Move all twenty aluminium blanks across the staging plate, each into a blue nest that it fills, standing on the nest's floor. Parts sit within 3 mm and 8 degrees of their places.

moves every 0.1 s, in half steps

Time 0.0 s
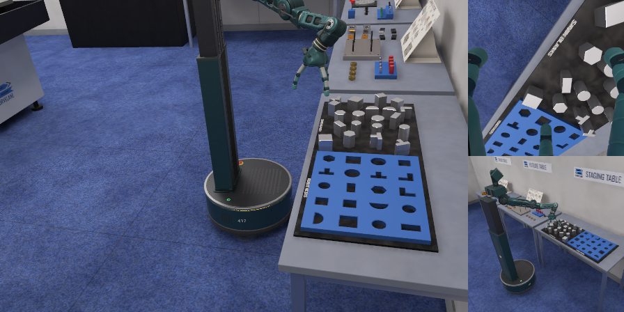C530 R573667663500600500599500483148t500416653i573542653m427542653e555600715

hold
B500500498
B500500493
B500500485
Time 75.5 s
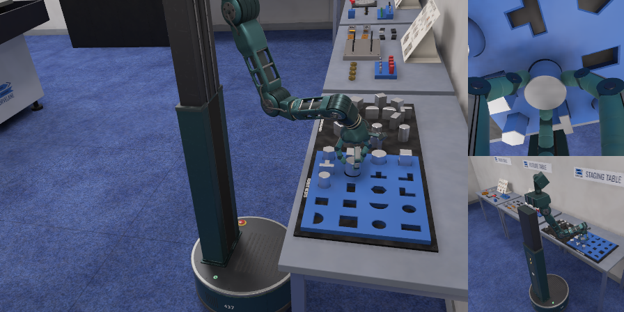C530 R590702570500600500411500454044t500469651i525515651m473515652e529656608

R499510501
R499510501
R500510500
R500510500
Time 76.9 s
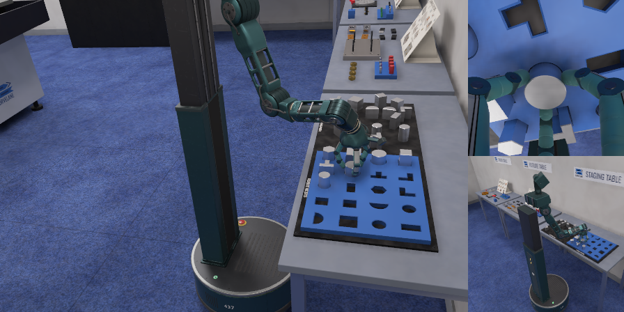C530 R590705570500600500411500454048t500468652i527515652m472516652e528656609

R503440514500498500500t500498500i501501500m499501500
R505440532500496500500t500498500i502501500m499501500
R508462564501492501500t500497500i504503500m497502500
R511486592501488501500t500497500
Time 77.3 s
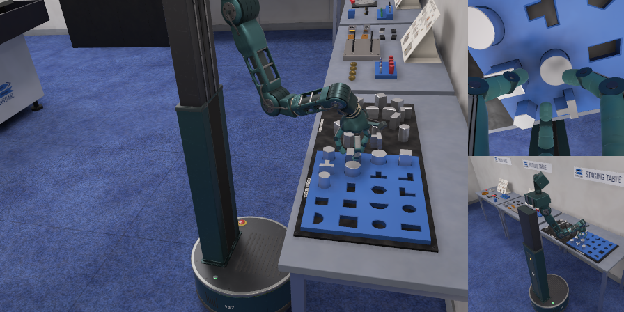C530 R591694577500600500413500451051t500465652i528516652m470517652e529657611

R513500616500484500500i504502500
R510502630500482500500t500498501i502501501
R509500637501480501500
R507500639503478500500m499501500
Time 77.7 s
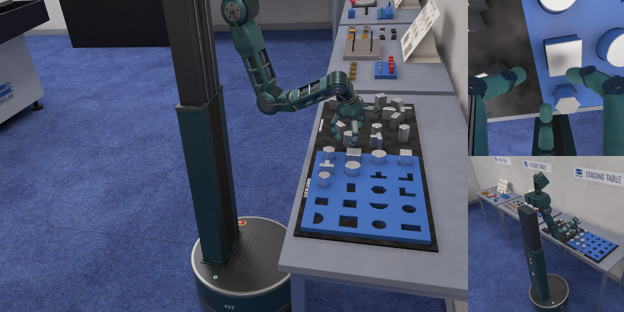C530 R593694604500600499420499440058t500463653i532518652m468518652e525660622

R506500637501476499500
R506500634501476499500
R508500623503478500500i501500500
R510502605503480500500
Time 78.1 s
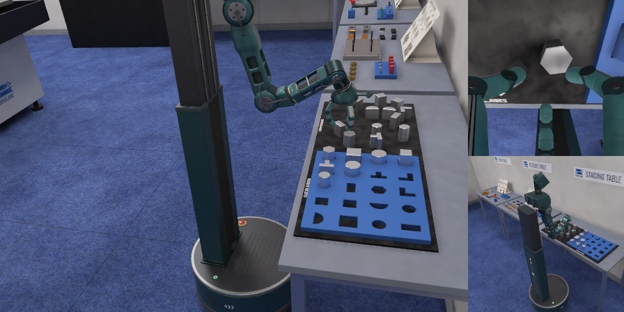C530 R594694633500600499432499427058t500462653i532518653m467519652e522661630

R509506573503486500500
R506510545503492500500
R502508518
R500502506500498500500
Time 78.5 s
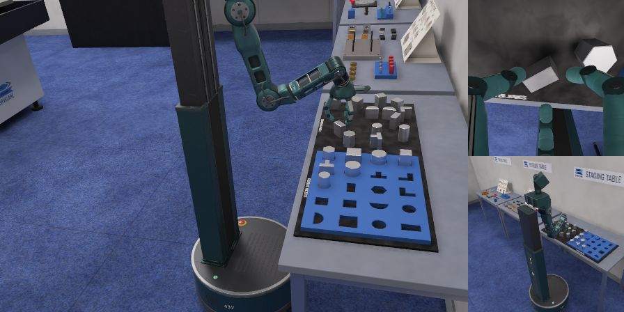C530 R595696644500600500437500422059t500462653i533519653m467519652e523661632

hold
hold
R501512499t500503500i497498500m502499500
R501524499t500506500i495497500m504498500
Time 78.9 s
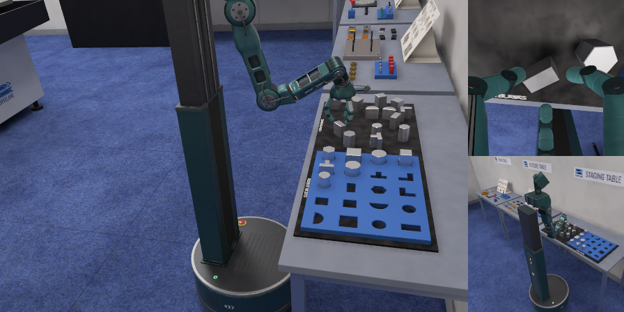C530 R596696644500600500437500422058t500463653i532519653m468519652e523661633

R499534499
R500538500m504498500
R500532500t500505499i494497499m505497499
R500522500t500501500i499500500m502499500
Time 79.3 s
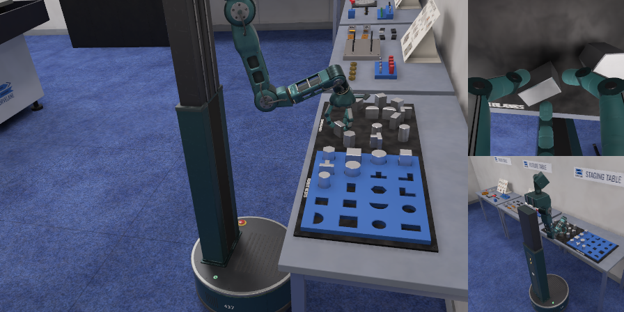C530 R595704644499600500437499422047t500469653i527516652m472516652e521662633

R500512500t500499500
Rt500498500
hold
hold
Rt500503500i498499500m502499500
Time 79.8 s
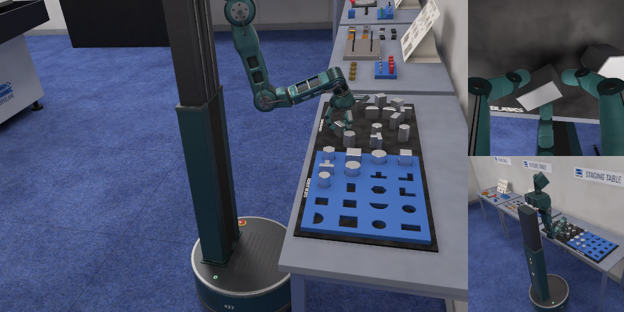C530 R595705644500600500437500422046t500469652i527516652m473516652e520662633

Rt500508500i493496500m506496500
Rt500512500i490494500m510494500
Rt500511500i490494500m510494500
Rt500502499i496498499m503498499
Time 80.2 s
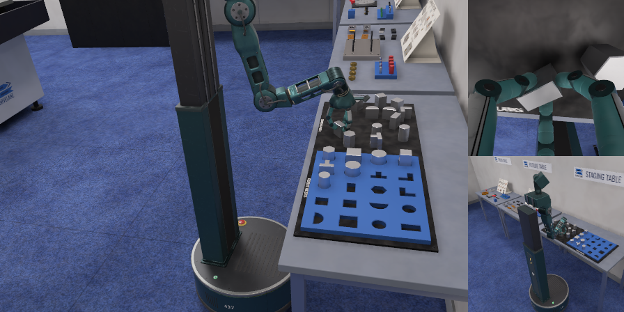C530 R596705644500600500437500422028t500478653i519511653m480511653e520662633

Rt500506496i491495495m508495495
Rt500512493i484491490m516491491
Rt500516493i482489489m519489490
R500494500i484490491
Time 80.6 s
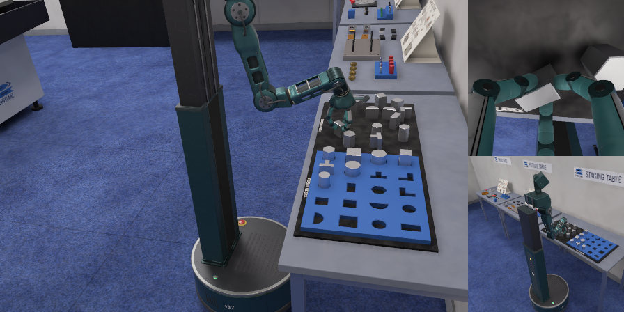C530 R595705644499600500437500422024t500479651i516509651m482511651e520662633

R500476500501500499500t500514494
R500454497i486492492
R496432487500504500500m518489490
R491422472500508500500
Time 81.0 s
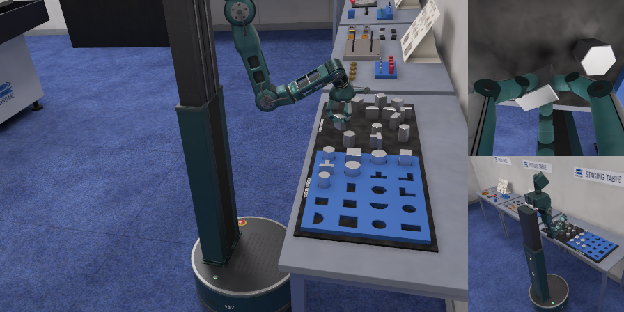C530 R595694642500600500436500423024t500479651i515509650m482511651e522662632

R487436442500514500500
R481460414499520501500i487492493m517489490
R478482391499524501500t500514493m517488490
R479494379500528500500m517488490
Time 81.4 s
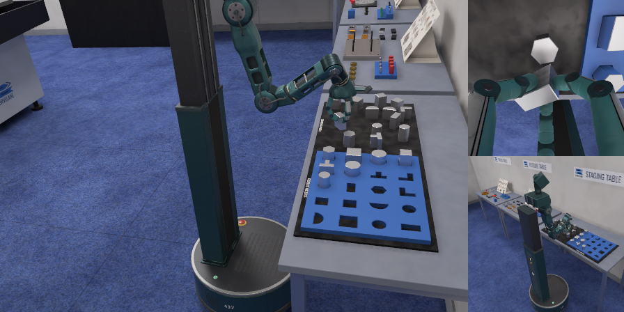C530 R591687623501600500425501434023t500479651i515509650m482511651e522661628

R484500370500530500500i488492494m517488490
R490500370499528501500m517488490
R493500370499526501500m517487490
R494500369499526501500m517487489
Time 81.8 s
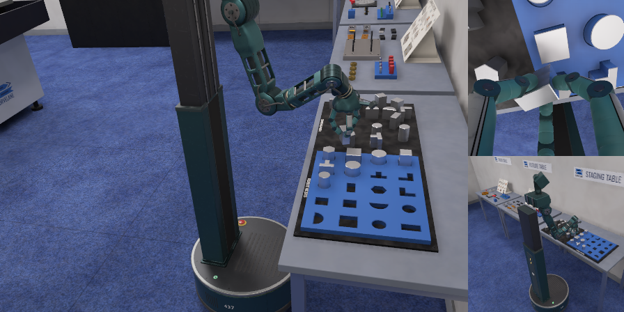C530 R589687595500600501413501451023t500479651i515509651m482511651e524660620

R494500369499524501500m517487489
R492498369497522500500m517487489
R487498370497522500500m516487489
R486498371500520500500m516487489
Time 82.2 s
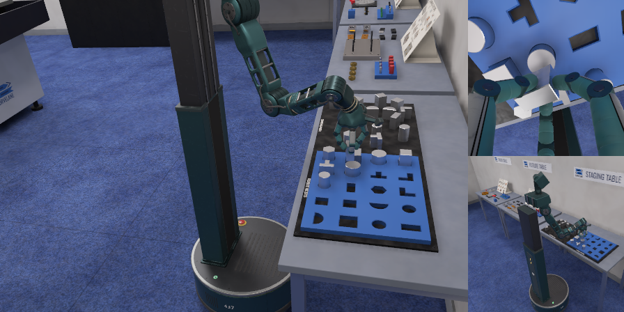C530 R587687567500600501406500466023t500479651i515509651m482511651e528656607

R485500384500516500500m516486489
R483506403497514500500m516486490
R487532431497510500500m516486490
R492556459m516486490
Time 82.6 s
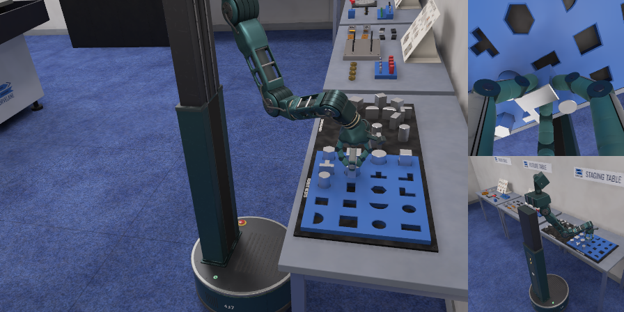C530 R584692548500600501403500475023t500479651i515509651m482511651e530650596

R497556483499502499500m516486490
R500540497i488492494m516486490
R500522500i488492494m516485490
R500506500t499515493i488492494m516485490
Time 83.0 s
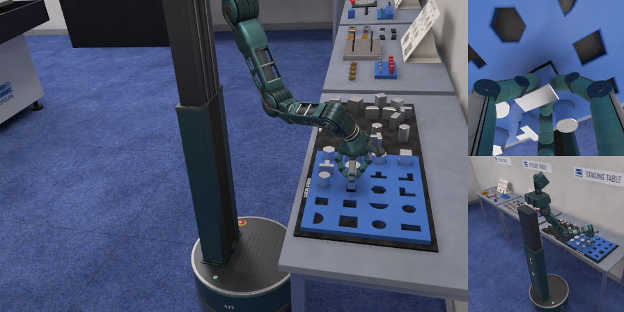C530 R584700547500600500403500475023t500479651i515509651m482511651e529651596

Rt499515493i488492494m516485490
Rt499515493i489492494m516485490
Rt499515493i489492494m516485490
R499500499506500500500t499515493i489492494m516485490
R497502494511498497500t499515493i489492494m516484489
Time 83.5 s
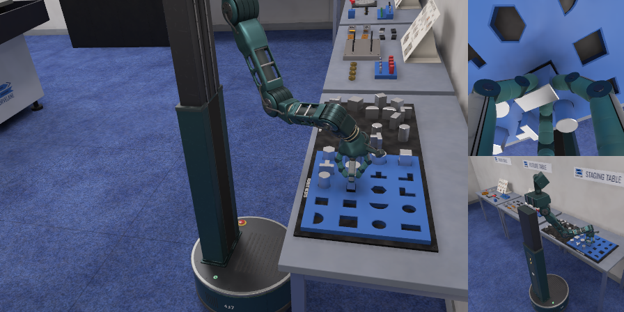C530 R583700547501600503403501475023t500479651i515509651m482511651e529651596

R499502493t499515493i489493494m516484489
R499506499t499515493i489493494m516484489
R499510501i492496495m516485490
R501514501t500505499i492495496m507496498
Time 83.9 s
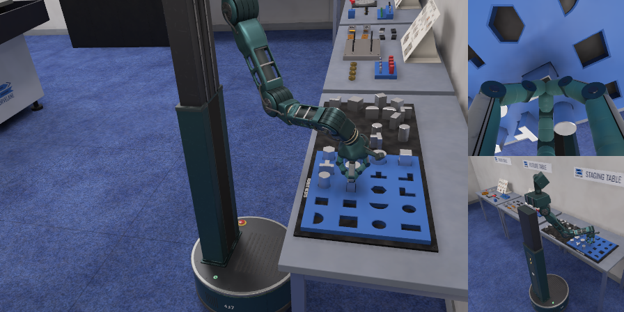C530 R583701546502600505403503475000t500491646i506504646m494503645e529650594

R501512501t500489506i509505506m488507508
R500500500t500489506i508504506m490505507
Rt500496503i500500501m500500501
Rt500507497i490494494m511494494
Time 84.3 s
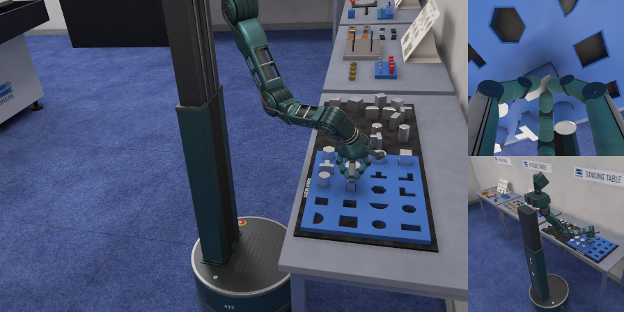C530 R583700546502600505403503475009t500485651i509505649m489506649e529649594

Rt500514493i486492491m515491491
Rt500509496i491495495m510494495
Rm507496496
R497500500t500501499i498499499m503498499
